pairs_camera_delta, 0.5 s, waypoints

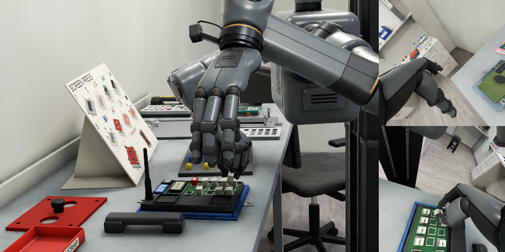R 93 103 1269, -3 92 40, 85 24 -47, 1, tips 16 33 124, 24 57 125, 6 43 69, -13 41 61. L 45 25 810, 8 98 21, 41 -22 88, 96, tips 17 13 122, 29 -106 123, 6 -107 125, -18 -107 121. Base. Camera 460, -6 -97 -23

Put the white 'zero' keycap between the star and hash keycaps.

R: position x=+2 y=+18 z=+5 rotation rx=-0.7 ry=+2.4 rz=+1.6 grip=-1 thumb thumb_x=+1 thumb_y=+5 thumb_z=-1 index index_x=+0 index_y=-4 index_z=-1 middle middle_x=+0 middle_y=+0 middle_z=+0 ring ring_x=+0 ring_y=+0 ring_z=+0 | L: position x=+0 y=+0 z=+0 thumb thumb_x=+0 thumb_y=+0 thumb_z=+0 | base forward=+0 left=+0 turn_left=+0.0
